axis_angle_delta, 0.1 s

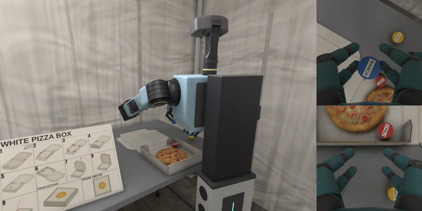R 340 -86 102, -12 45 -88, 97 26 0, 47, tips 19 -32 131, 19 31 131, -19 31 131, -19 -32 131. L 470 -38 170, 33 -33 -88, -71 -70 0, 32, tips 18 24 131, 19 -24 131, -19 -24 131, -19 24 131. Base. Camera -644 500 548, 91 -34 -23, -35 -94 1

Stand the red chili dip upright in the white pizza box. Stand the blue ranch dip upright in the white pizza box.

right position: 0.0 0.1 0.0; gripper: 4.7; thumb: 0.0 0.0 0.0; index: 0.0 0.0 0.0; middle: 0.0 0.0 0.0; ring: 0.0 0.0 0.0
left position: 0.0 0.1 0.0; gripper: 3.2; thumb: 0.0 0.1 0.0; index: 0.0 0.0 0.0; middle: 0.0 2.7 -1.1; ring: 0.0 -2.6 -1.0
base: 0.0 -0.4 0.0
